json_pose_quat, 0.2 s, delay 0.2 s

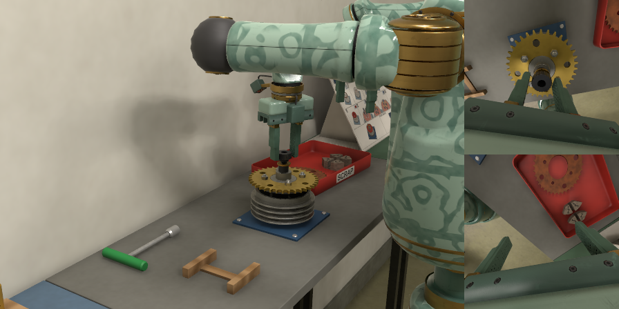R 357 -295 1052, 0 0 -100, 87 -50 0, 110. L 387 4 997, 0 1 -100, -45 -90 -1, 39. Base. Camera -196 1081 1402, 53 -79 -32, -83 -56 0
{"right": {"position": [0.357, -0.295, 1.052], "rotation": [0.001, -0.866, -0.500, -0.001], "gripper": 0.110}, "left": {"position": [0.387, 0.004, 0.997], "rotation": [0.003, -0.973, 0.229, -0.001], "gripper": 0.039}, "base": [0.000, 0.000, 0.000]}

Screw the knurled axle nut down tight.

{"left": {"position": [0.388, 0.004, 0.997], "rotation": [0.001, -0.970, -0.242, 0.002], "gripper": 0.024}}
